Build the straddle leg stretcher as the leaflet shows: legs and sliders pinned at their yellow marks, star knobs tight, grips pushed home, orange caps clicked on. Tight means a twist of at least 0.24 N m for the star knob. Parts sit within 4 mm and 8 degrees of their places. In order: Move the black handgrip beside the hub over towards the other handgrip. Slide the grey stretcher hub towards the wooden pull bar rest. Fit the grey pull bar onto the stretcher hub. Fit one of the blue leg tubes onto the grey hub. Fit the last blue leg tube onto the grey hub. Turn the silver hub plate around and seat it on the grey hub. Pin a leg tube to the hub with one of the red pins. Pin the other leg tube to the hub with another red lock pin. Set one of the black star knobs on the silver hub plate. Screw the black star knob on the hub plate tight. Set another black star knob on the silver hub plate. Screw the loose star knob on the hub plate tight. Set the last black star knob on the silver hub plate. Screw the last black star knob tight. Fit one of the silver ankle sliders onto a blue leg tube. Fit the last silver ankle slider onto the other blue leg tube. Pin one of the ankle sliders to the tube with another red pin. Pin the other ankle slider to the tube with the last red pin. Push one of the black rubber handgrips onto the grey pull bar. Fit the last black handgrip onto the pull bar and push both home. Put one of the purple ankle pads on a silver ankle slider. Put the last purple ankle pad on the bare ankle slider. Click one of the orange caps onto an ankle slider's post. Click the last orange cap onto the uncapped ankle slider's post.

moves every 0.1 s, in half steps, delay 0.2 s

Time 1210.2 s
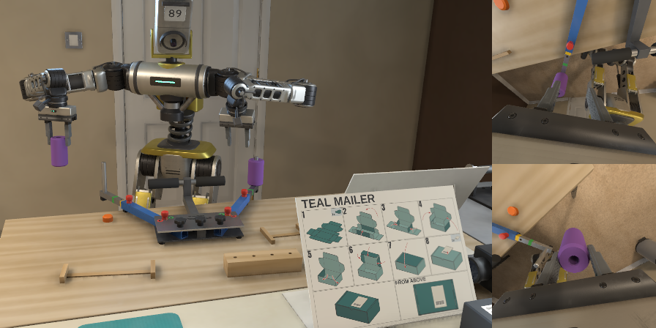C516 R350614680500600500401500510051e308578736 L496612691506594534402500518050e551571713

R620490485502464499500e558472421
R608506486500468500500
R567518492499480498500
R523522498499492498500
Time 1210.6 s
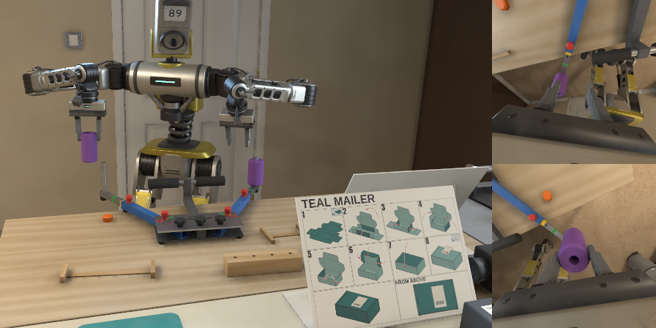C516 R380610677499600500402499481051e323570714 L496612691506594534402500518050e551570713

R500514500
hold
hold
hold
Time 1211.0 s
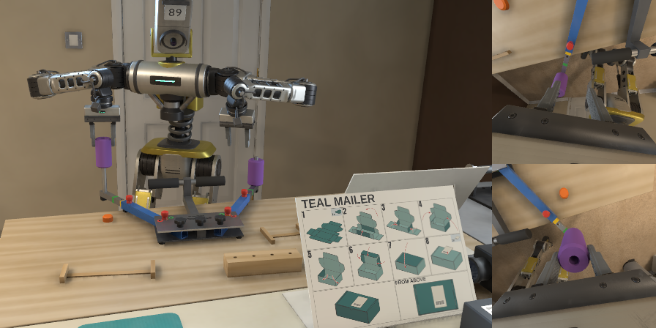C516 R385613676500600500403500475051e325571713 L496612691506594534402500518050e551570714

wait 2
R498500505
R495500513
R494498525
R490498535501500502500
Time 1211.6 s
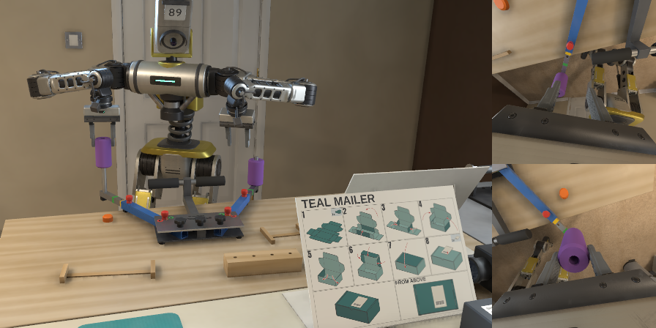C516 R385613677500600500403500475051e324571713 L496612691506594534402500518050e551570714

R489498543
R487500543503500501500
R488508541
R491514533
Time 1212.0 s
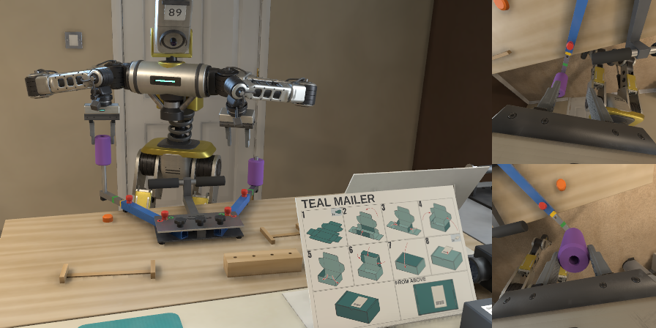C516 R383613685499600500403499475051e320572718 L496612691506594534402500518050e551570714

R496516520
R497520508
R499528503503500501496
R499540503503500501509
